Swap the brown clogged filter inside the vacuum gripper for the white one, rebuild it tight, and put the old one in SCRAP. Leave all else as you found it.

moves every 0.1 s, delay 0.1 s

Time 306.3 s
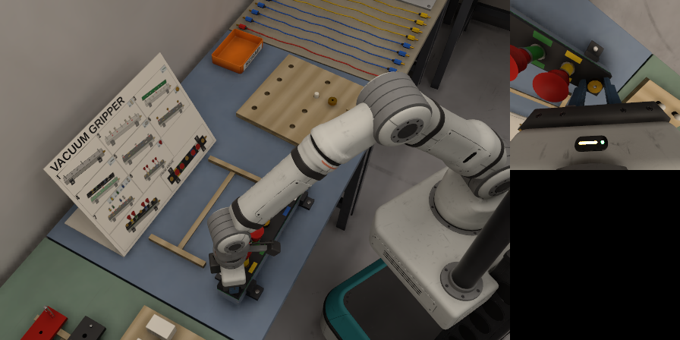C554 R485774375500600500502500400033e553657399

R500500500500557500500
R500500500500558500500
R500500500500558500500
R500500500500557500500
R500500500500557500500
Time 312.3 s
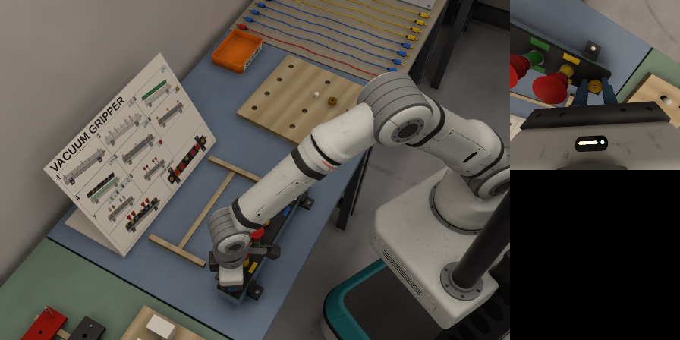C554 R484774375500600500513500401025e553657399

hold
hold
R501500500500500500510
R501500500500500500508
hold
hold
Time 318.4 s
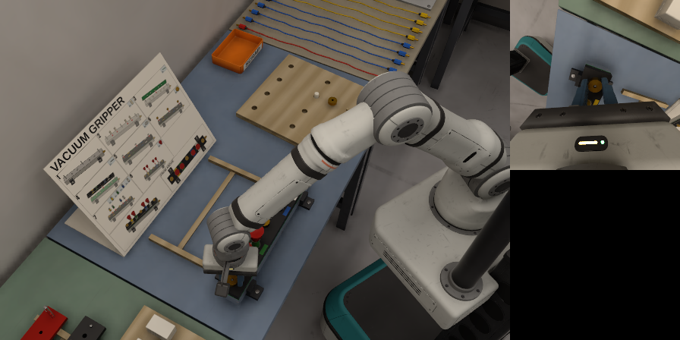C554 R484774375500600500401500485025e553657399

R502500500500441500500
R502500500500442499500
R502500500501442499500
R502500500500441500500
R502500500500441500500
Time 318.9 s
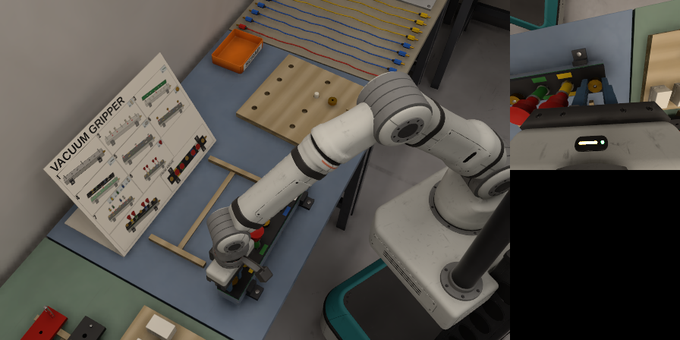C554 R484774375500600500464500407025e553657399

R502500500500454499500
R502500500500476499500
hold
hold
hold
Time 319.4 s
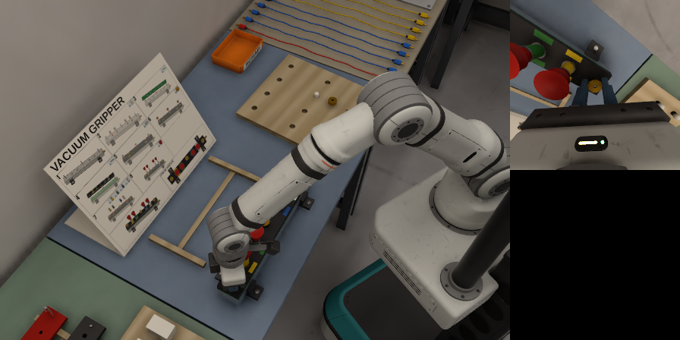C554 R484774375500600500515500401025e553657399

R500500500500500500500
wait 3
R500500500500500500510
R500500500500500500508
hold
hold
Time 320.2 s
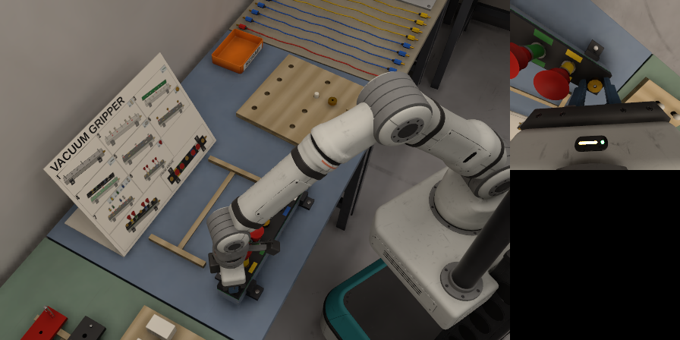C554 R484774375500600500515500401033e553657399

R501499500500508500500
R501499500500529500500
R501500500500547500500
R501500500500555500500
R500500500500556500500
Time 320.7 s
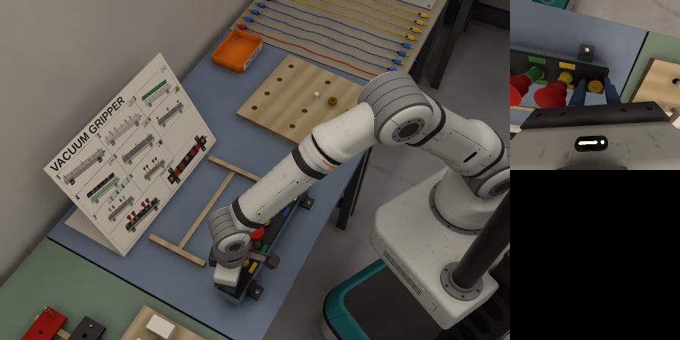C554 R485774375500600500459500409033e553657399

R500500500500556500500
R500500500500556500500
R500500500500556500500
R500500500500556500500
R500500500500557500500
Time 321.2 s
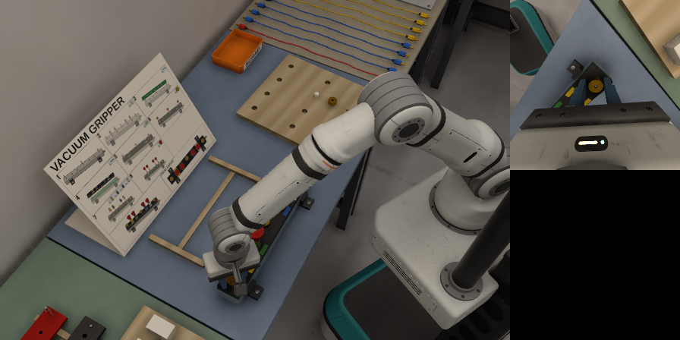C554 R485774375500600500401500487033e553657399

R500500500500557500500
R501499500500556500500
R501499500499556500500
R500500500499556500500
R500500500500556500500
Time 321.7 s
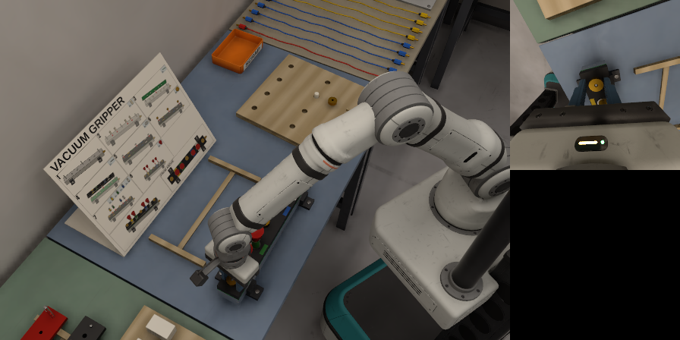C554 R485773375500600500438500578033e553657399

R500500500500556500500
R500500500500556500500
R500500500500556500500
R500500500500556500500
R500500500500556500500
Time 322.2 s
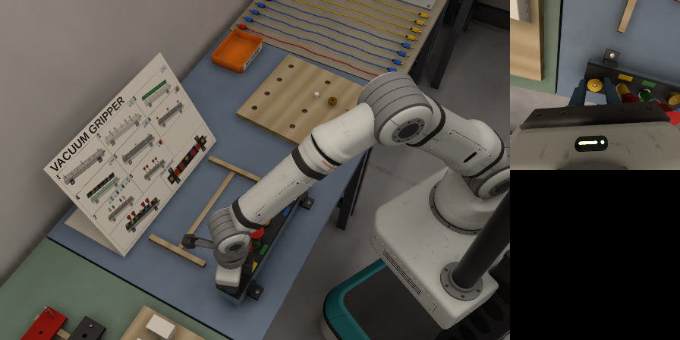C554 R485774375500600500543500590033e553657399

R500500500500548500500
R500500500500527500500
hold
hold
R500499500499500500467
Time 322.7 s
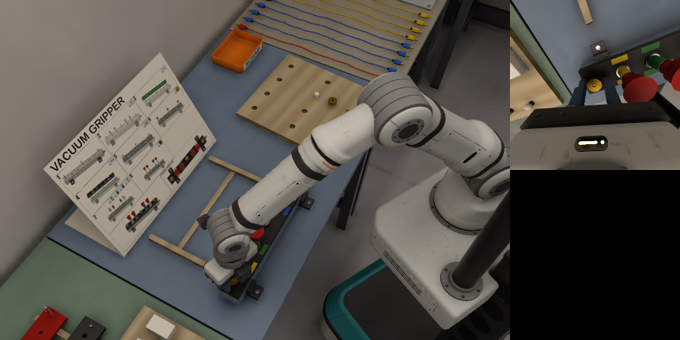C554 R485774375500600500571499570033e553657398

hold
hold
hold
hold
hold
R501500501501491500500
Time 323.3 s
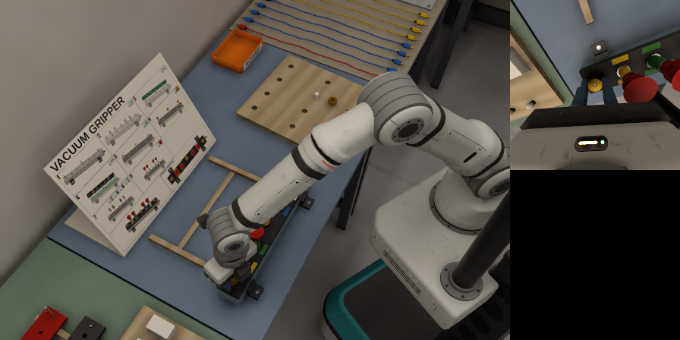C554 R485773375500600499571500570025e553657399

R501500501501471500500
R501500501500453500500
R501500500500445500500
R501500500500444500500
R501500500500445500500
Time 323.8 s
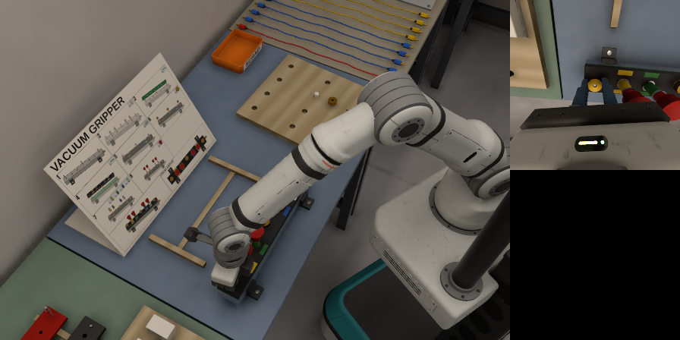C554 R485773375500600500512500599024e553657399

R501500500501445500500
R501500500501445500500
R501500499500444500500
R501500499500444500500
R501500499501445500500
